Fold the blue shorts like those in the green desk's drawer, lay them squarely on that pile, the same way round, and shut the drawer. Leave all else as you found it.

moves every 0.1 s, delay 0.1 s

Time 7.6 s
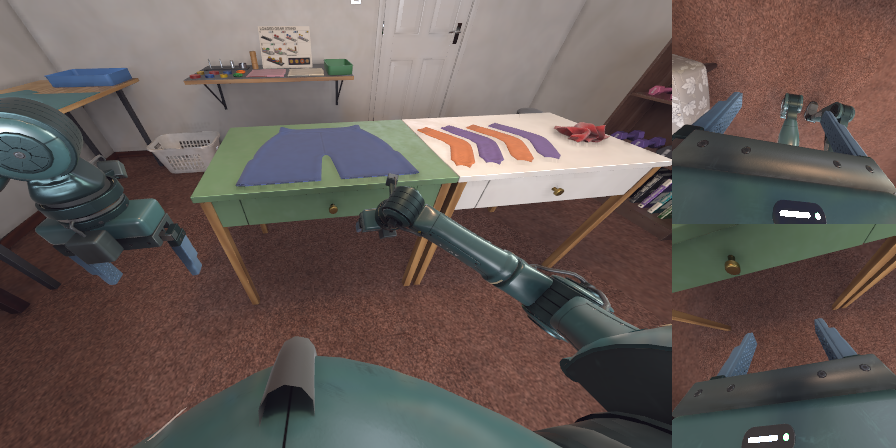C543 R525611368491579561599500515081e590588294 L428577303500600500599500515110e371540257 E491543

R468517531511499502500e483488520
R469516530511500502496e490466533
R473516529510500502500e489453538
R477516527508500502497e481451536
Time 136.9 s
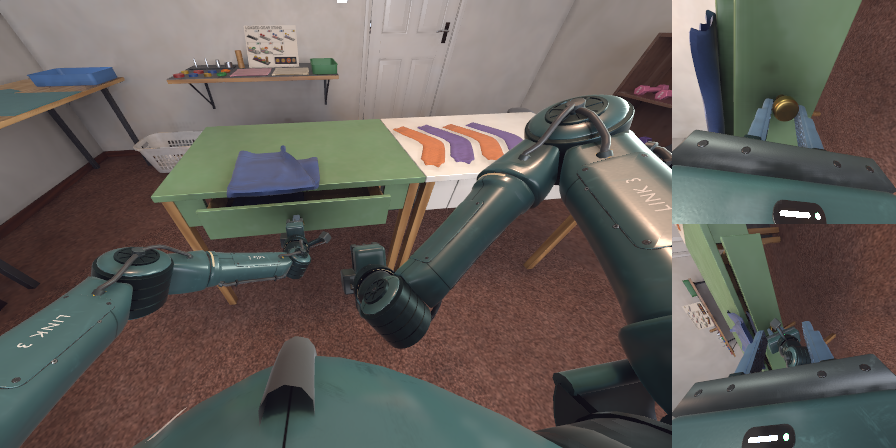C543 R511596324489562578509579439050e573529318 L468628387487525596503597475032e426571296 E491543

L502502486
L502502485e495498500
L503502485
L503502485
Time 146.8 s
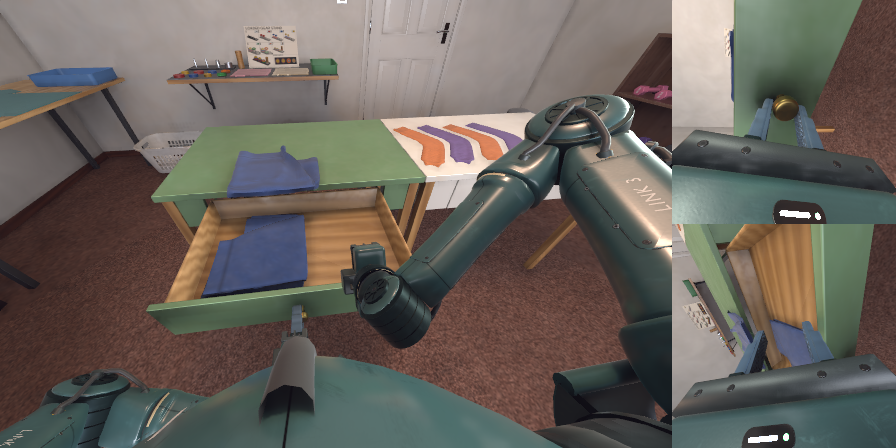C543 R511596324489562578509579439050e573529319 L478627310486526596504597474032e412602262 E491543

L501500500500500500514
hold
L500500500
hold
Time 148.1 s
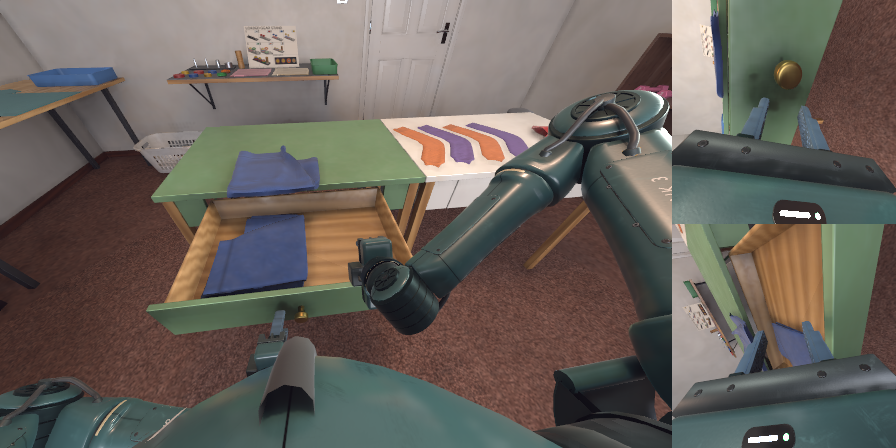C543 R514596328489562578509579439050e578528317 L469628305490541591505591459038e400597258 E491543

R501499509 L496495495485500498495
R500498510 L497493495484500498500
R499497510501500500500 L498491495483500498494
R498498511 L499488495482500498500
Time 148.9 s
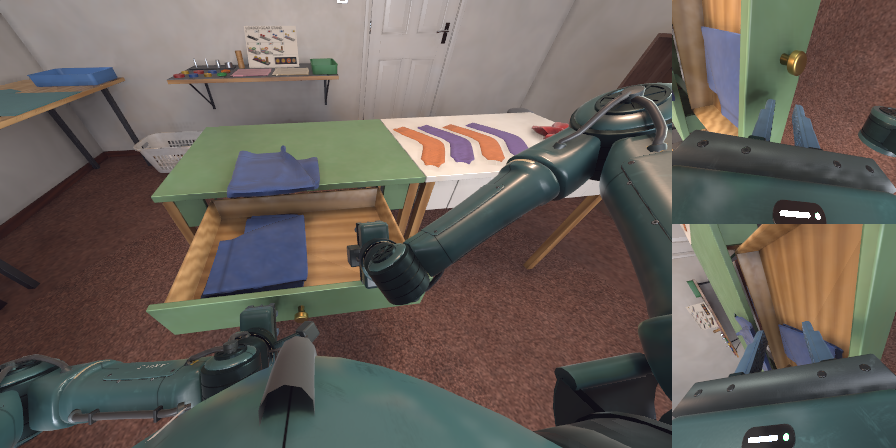C543 R513594337488560579508580440050e582526315 L467618301493579561509561422025e397591264 E491543

R497498513 L499465502483500498503e508482528
R497499512502500500500 L499468506e503475529
R497499512 L498473513499500501505e498471525
R496500511501500500500 L496477524505500501500e492467519
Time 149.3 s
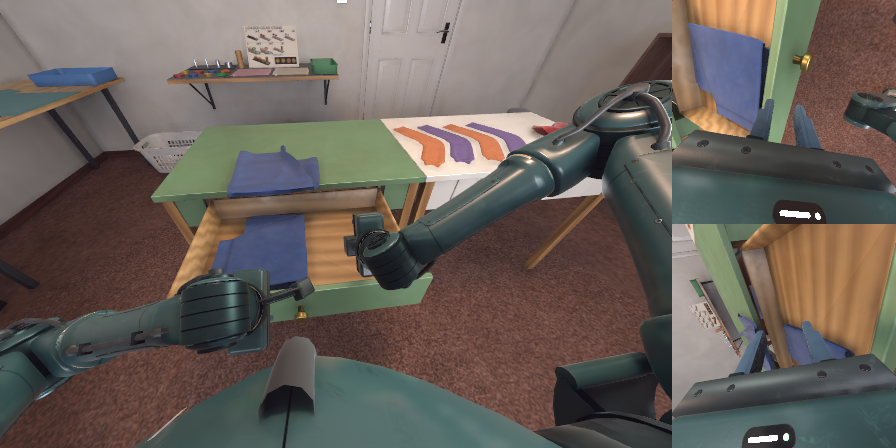C543 R512593342489559580508581442050e582525315 L467604303495589546511546412032e400584274 E491543

R495499511502500501500 L493478533509500501505e487464514
R494500510 L492482538511500501500e486464510
R494500510502500500500 L493486540511500501504e489470507
R494500510 L494491538512500501500e493483502
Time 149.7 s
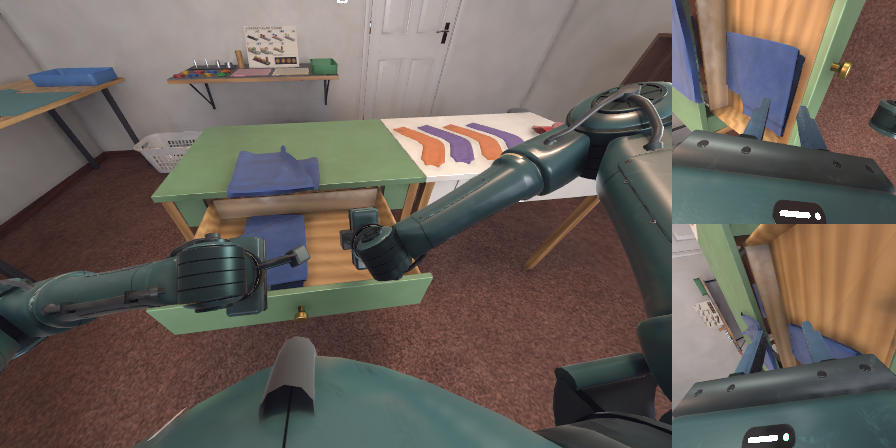C543 R510593347488557581508582444050e581526316 L464596317494582557510557419042e395570281 E491543

R494500509502500500500 L494495536512500501503
R493499509 L495497533513500502500
R493500508 L496499532513500502500
R493500508501500501500 L496500529513500501500
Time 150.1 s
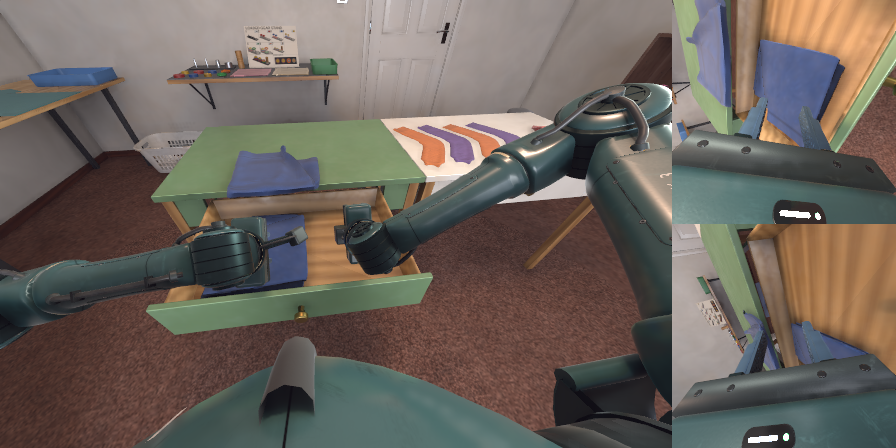C543 R507593351488555583508583446050e578526317 L462594332492570570508571430045e393565281 E491543

R494500507502500501500e493499502 L496502528512500501505
R494500506502500500500 L496503527512500501500
R495500505 L498503524510500501500
R497500504 L499503514506500501500
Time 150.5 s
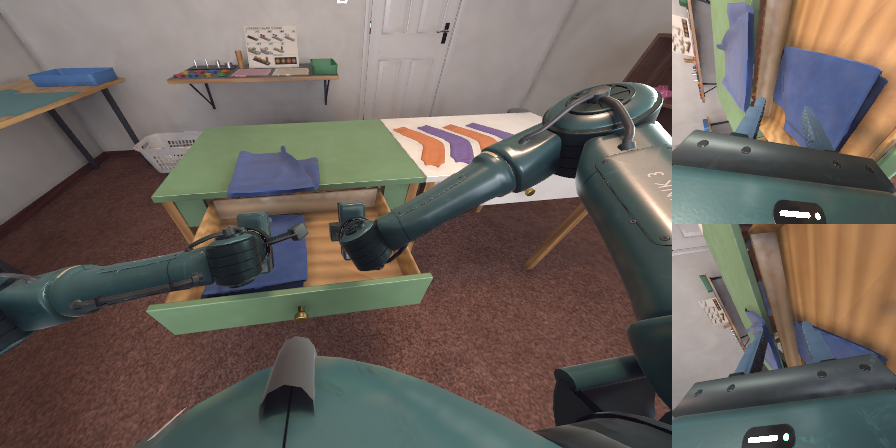C543 R505593354488553584507585447050e575526318 L460595344491557582507582443050e393567280 E491543

hold
hold
hold
hold
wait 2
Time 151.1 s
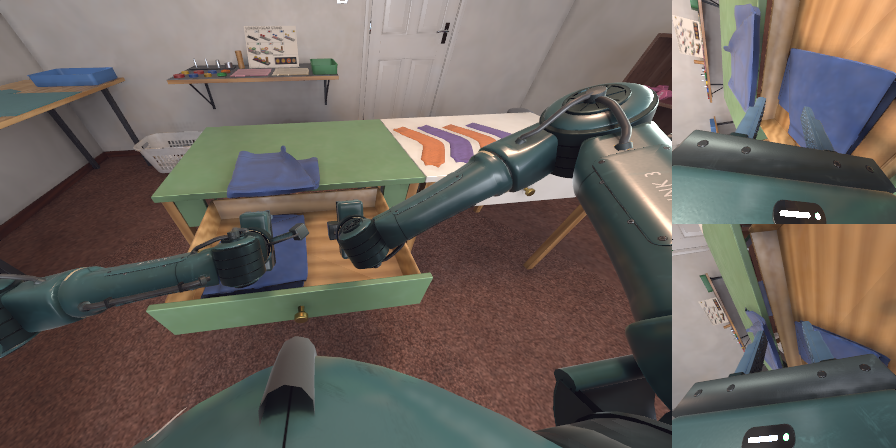C543 R504593354488553584507585447050e575526318 L460595346490554583506584446050e393568280 E491543

hold
B502502500
B509507500
B518515500
L499501500 B528523500
B534529500
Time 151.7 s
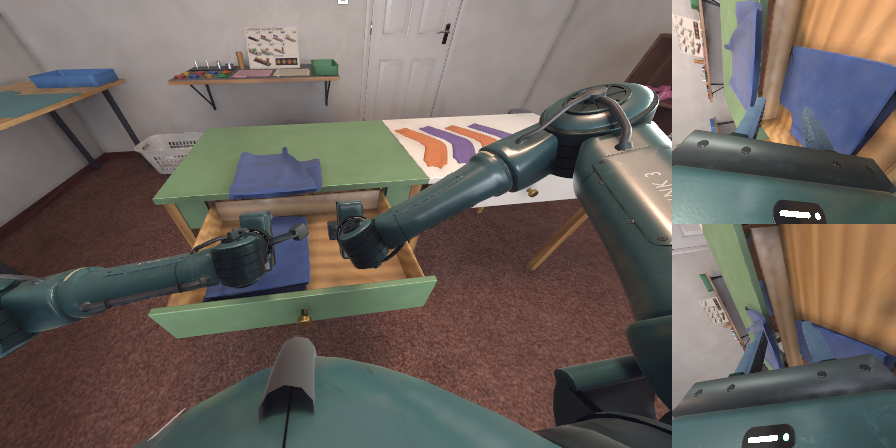C543 R504593354488553584507585447050e574526318 L460595346490554583506584446050e393568280 E491543

B539532500
B540533500
B538532500
B534528500
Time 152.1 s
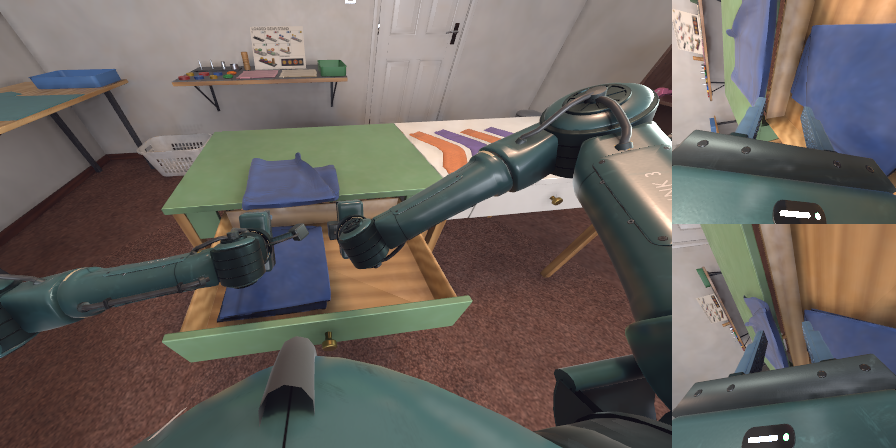C543 R504593354488553584507585447050e575526318 L460595346490554583506584446050e393568280 E491543

B528523500
B519516500
B509508500
hold
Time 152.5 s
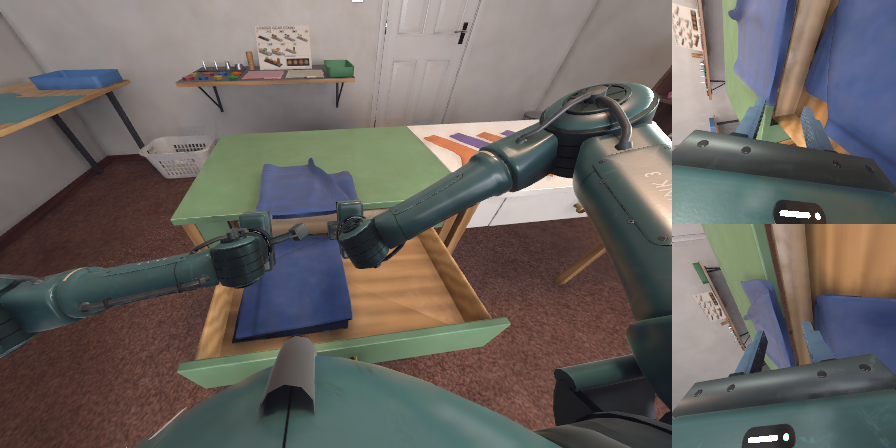C543 R504593354488553584508585447050e575526317 L460595346490555583507584446050e394568279 E491543

hold
hold
hold
hold
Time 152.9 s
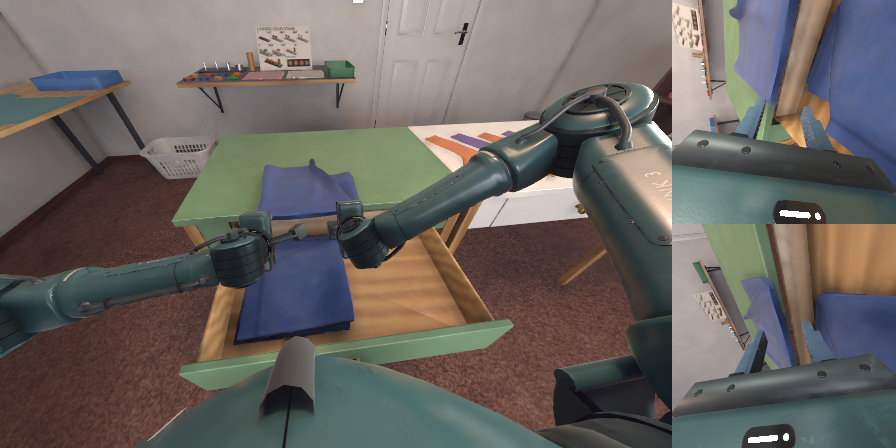C543 R504593354488553584507585447050e575526318 L460595346490554583506584446050e393568280 E491543

R499505505503500500500 L498504505503500500500
R499510509506500501500 L496508511506499501500
R498514513508500501500e490512504 L495511516508499501500
R497513515509500501500e475496504 L496511518509499501500
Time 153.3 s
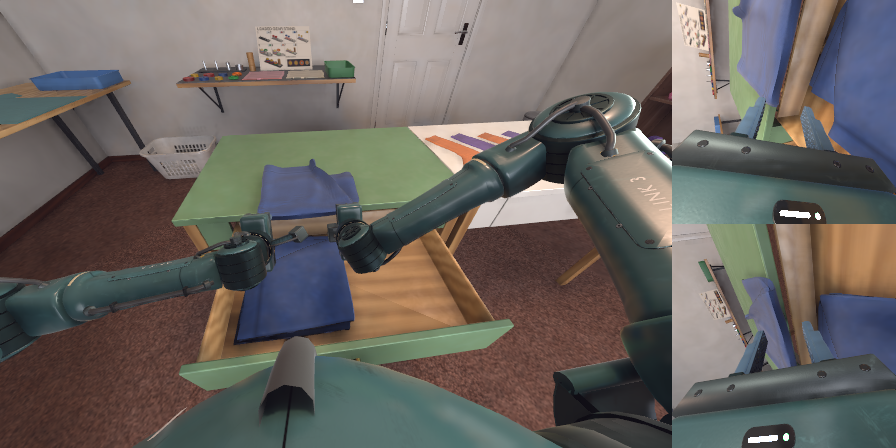C543 R504596357488549587507587452050e574529318 L459597349489550586506587451050e393569279 E491543

R497512517509500501500e454474502 L495510519510499501500
R497508519509500502500e443466498 L495507521510500501500
R498504521507500501500e457479497 L496505522508500501500
R498503521504500501500e478494498 L497504522505500501500
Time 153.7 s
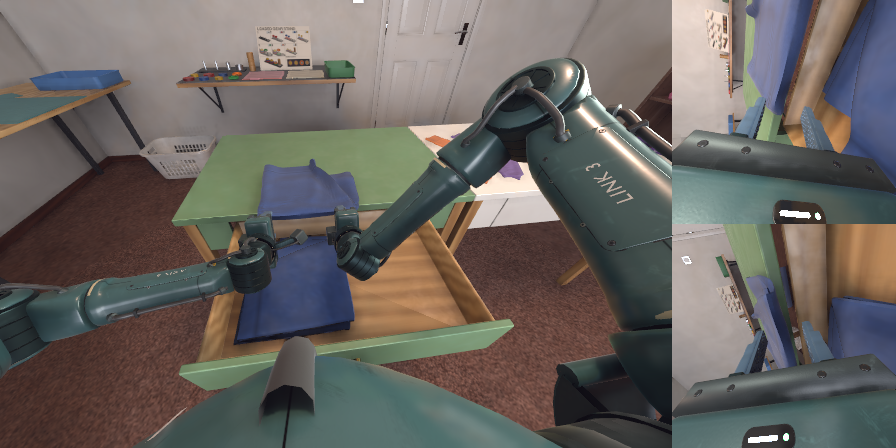C543 R503600364487536592505593464050e557522319 L457601358488537592505593463050e395572279 E491543

R498502521 L497502522
R497502520 L496502521
R497501518 L497500519
R497501515 L498501516
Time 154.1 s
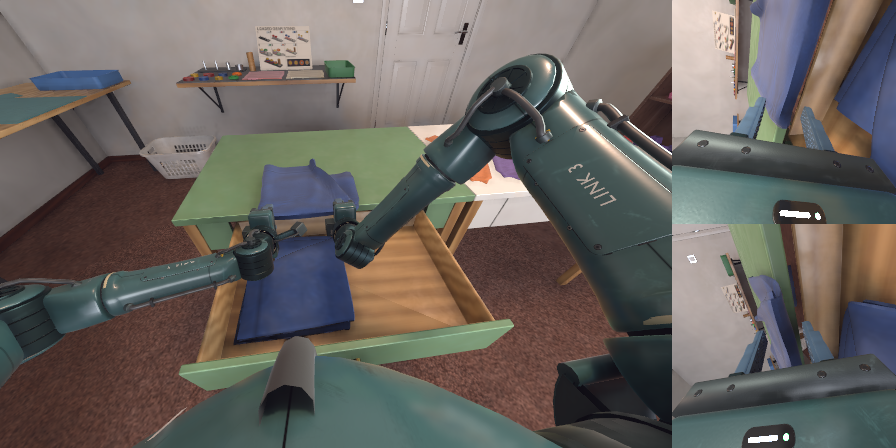C543 R502601373487534593504594466050e552521319 L456602367487534593504594466050e397572280 E491543

R498500509 L499500510
R499500503
hold
hold
hold
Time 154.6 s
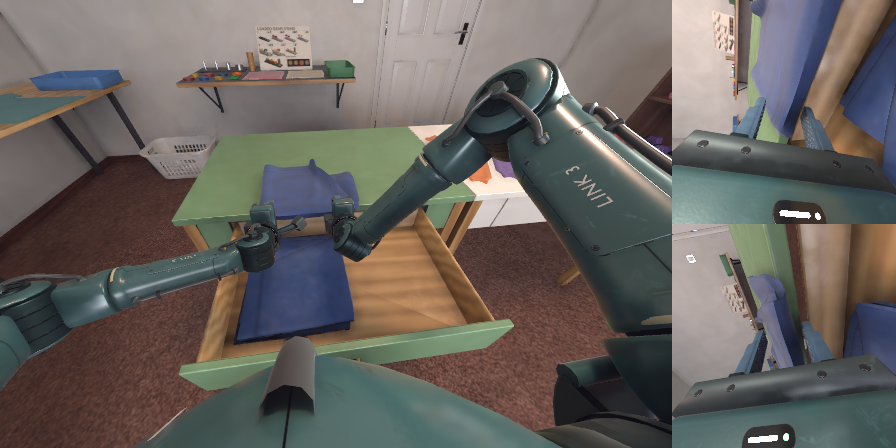C543 R501601376487534593504594466050e552522319 L455602370487534593504594466050e398572282 E491543

hold
hold
R501501500
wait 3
R500500500500500499460 L500500500500499500460
R500500500500500499460 L500500500500499500460
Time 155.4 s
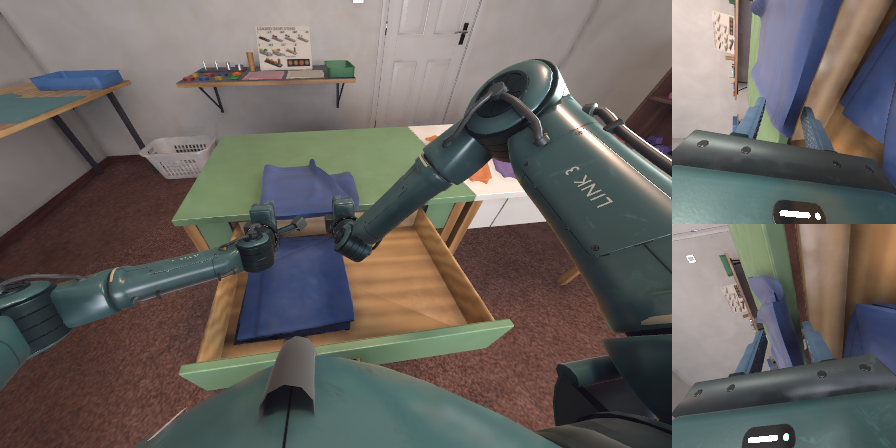C543 R501601376487535593505594466050e552522319 L455602370487534593505594466050e398572282 E491543

R500499500500500500460 L500500500500500500460
R500499500500500500460 L500500500500500500463
hold
hold
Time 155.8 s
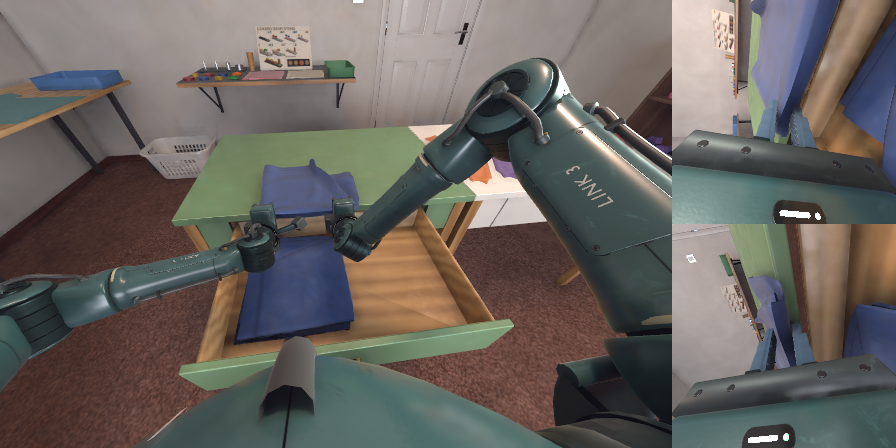C543 R501601376487535593505594466019e552522319 L455602370487534593505594466015e398572282 E491543

hold
hold
hold
hold
R500494500497500500500e508495499 L500492500497501499500
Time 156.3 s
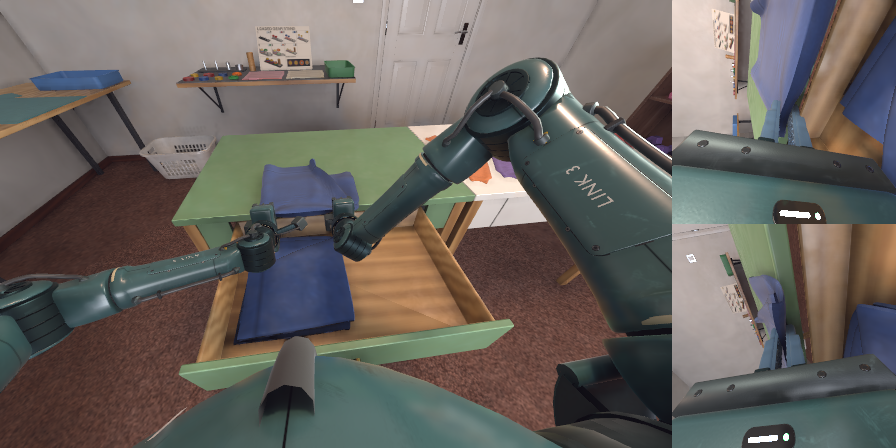C543 R501601376487534593505594466008e552521319 L455602370487534593505594466012e398572282 E491543

R500486501494500500500e518491498 L500484500494501499500
R501480502493500499500e523488497 L500478501492501499500
R501479502493500499500e522488496 L500479501492500499500
R500478502492500499500e521488495 L499478502492499499500
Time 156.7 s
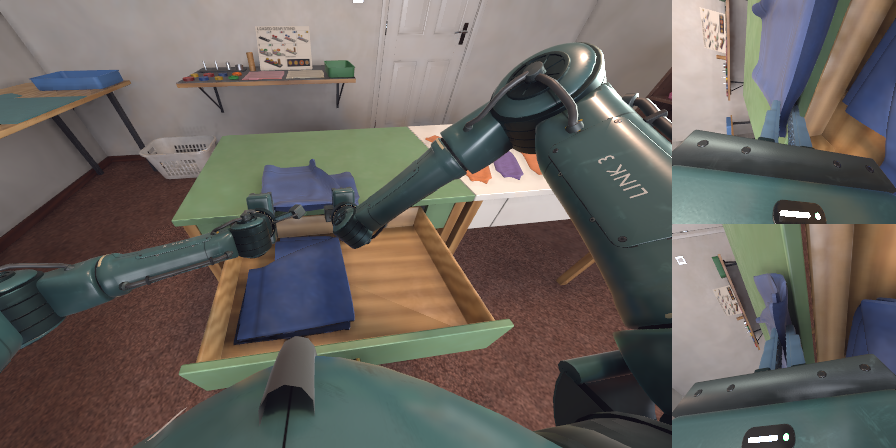C543 R501595377487542590506591459008e557518318 L455596370488542590506591458012e397568283 E491543

R500477502492500499500e520489495 L500478501492500499500
R500476502492500499500e518488494 L500476501492500499500
R500476501491500499500e517490494 L499476500492500499500
R500475501491500498500e516491494 L499475500491499499500
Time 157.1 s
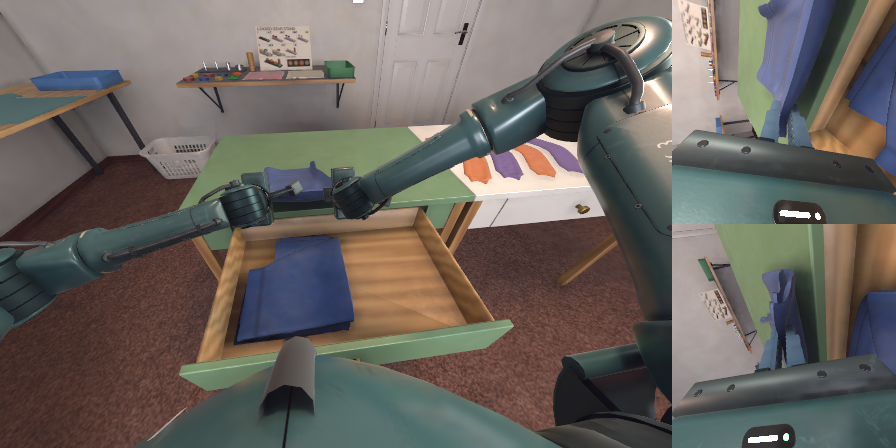C543 R501586377488552584507585448008e566514316 L455586371489553584508585448012e397561286 E491543

R501474501491500498500e514491494 L500474500491499499500
R501474501492500499500 L500473500491500499500
R501473500491500499500 L500473499491500499500
R500471500491499498500 L500471499491500499500
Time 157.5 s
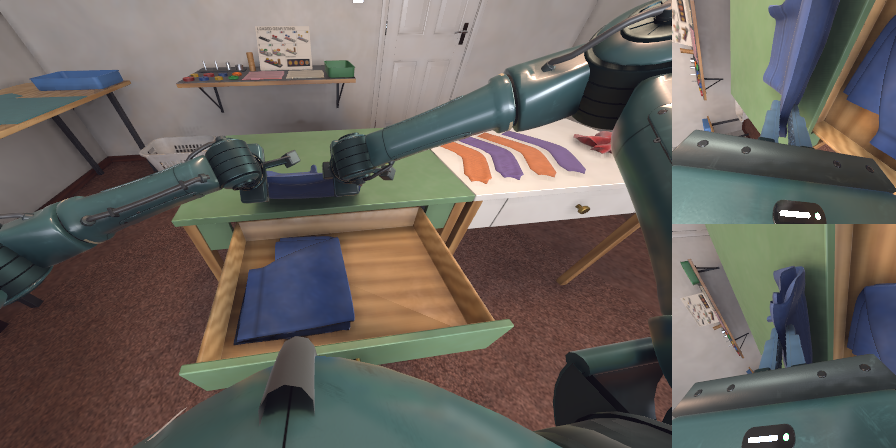C543 R501575378488563577509578438008e571510313 L455576371489564576509577437012e398553289 E491543

R500469500491499498500 L500469498491499499500
R501467499490500498500 L500466498490499499500
R501464498489500498500 L500464497489499499500e509472508
R501463498489499498500 L500463495489499498500
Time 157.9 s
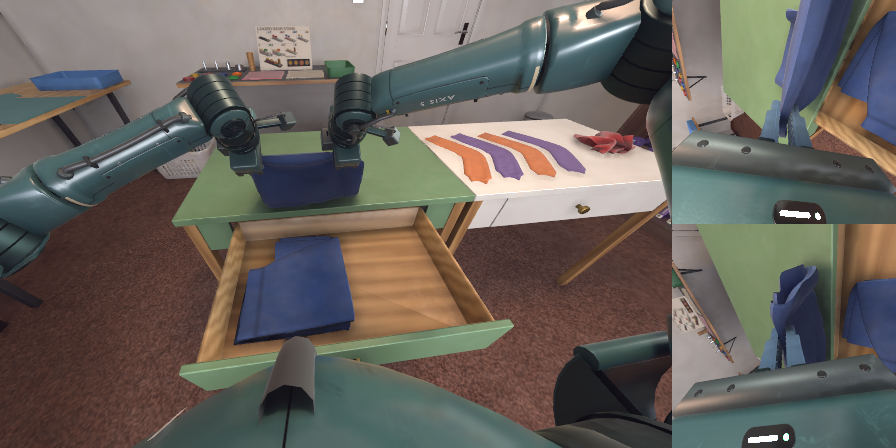C543 R501561377489573567511568427008e572503310 L455562370490574566511567427009e401545292 E491543

R501463497489499498500 L500462494490498498500
R500465495489499498500 L500464493490498499500
R500468495491498498500 L499468493491498499500
R500475495493498498500 L499474492493498499500
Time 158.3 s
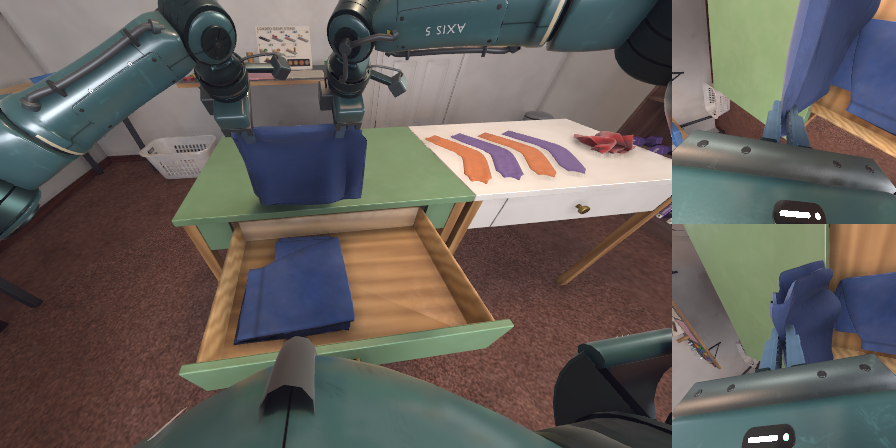C543 R501546376490583554514555418008e571499308 L455547368491584554514555418009e407533295 E491543

R500481495495498499500 L500481491496498499500
R499488495498497499500 L499488490498497500500e500489498
R498493495500496500500 L498493488499495500500e496489496
R496496494500494500500 L497495484500493500500e493488494
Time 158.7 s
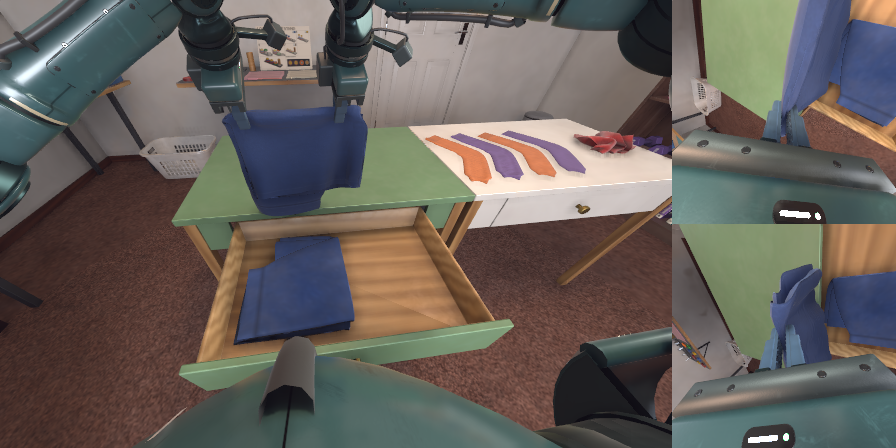C543 R501539374489586549519550416008e570497307 L455540364490587549518550415009e409527296 E491543

R494496493500492500500 L496496481500492500500e491486492
R491497493500490499500 L494496477500490500500e490485491
R488497492500489500500 L493497475500489500500e490484490
R486497492500488500500 L492497472500487500500e490483489
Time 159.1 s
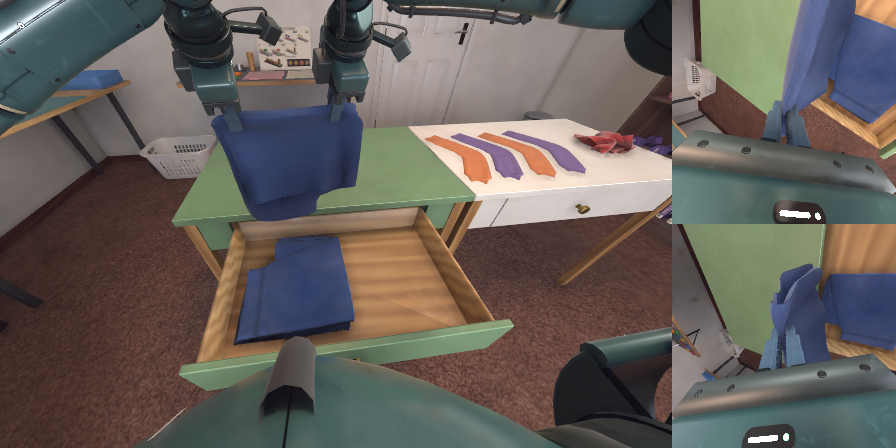C543 R497538371483586547529550419008e571497306 L454538356484586548529550419009e406522292 E491543

R484497491500486500500 L492497471500486500500e491482488
R482498491500485500500 L492497470499485500500e492480487
R480499491500485500500 L492498469499485500500e493477485
R478498491500484500500 L492498469500484501500e494477485
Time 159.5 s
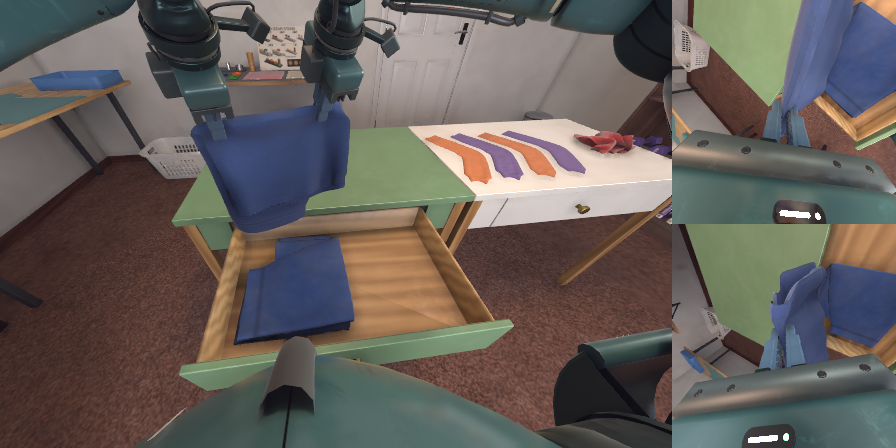C543 R490537367473587543544550426008e570498307 L450537343475587543545550426009e402514287 E491543

R477498490501484499500 L492499469500484501500e495479485
R477499491501484500500 L492499471499484500500e497481486
R476500491500485500500 L492499472499485500500e498481486
R476499492500485500500 L493499474500485500500e498482486
